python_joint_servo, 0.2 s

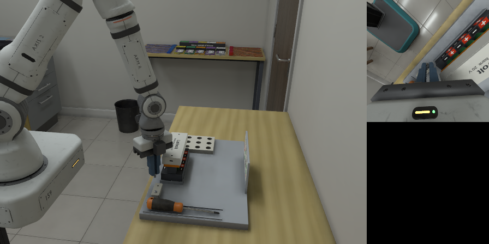R joints -26 31 133 -1 16 71, 398 167 875, 0 0 -100, 70 72 0, 7. Torso joints 548. Base. Camera 613 -664 1440, -13 90 -42, 99 15 0
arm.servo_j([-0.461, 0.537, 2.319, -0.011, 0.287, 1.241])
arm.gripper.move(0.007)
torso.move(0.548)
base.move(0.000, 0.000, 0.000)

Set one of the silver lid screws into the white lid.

arm.servo_j([-0.461, 0.426, 2.294, -0.008, 0.424, 1.150])
arm.gripper.move(0.000)
